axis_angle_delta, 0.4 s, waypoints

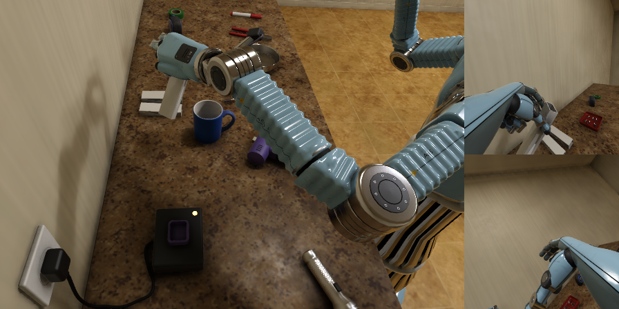R 509 -40 374, 10 98 -17, 95 -5 30, 108, tips 16 23 126, 25 155 127, 7 155 127, -11 156 122, -28 156 103. L 601 396 239, 25 -53 -81, -96 -21 -17, 33, tips 16 -66 127, 26 -116 128, 7 -115 128, -10 -64 57, -22 -63 51. Camera 136 834 655, 37 -54 -75, -77 -64 8

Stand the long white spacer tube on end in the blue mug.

right position: -0.1 0.0 0.1; rotation: -0.37 -0.58 -0.73 0.1
left position: -2.3 -1.8 1.8; rotation: -0.95 -0.19 0.23 16.7; gripper: 1.9; thumb: 0.1 -1.8 -0.4; index: -0.1 1.4 -0.2; middle: -0.1 1.5 -0.4; ring: 0.0 0.0 0.0; little: 0.1 0.1 0.0
